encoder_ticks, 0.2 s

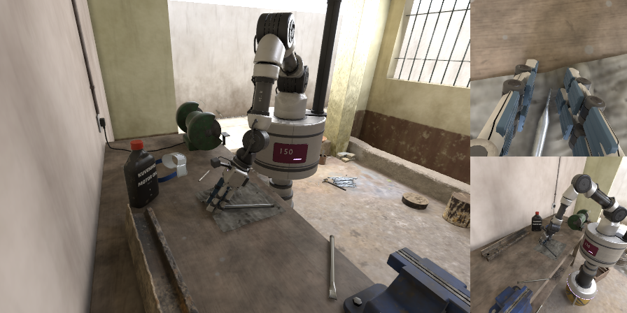R joints 22 56 108 -93 25 -32, 459 -289 911, 9 -49 -86, -98 -17 0, 33. Torso joints 189. Camera 1143 -194 1392, -91 -4 -41, -5 100 2
2295,2689,3278,985,2335,1687,33,189

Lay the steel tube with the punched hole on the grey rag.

2295,2689,3278,987,2335,1685,33,189
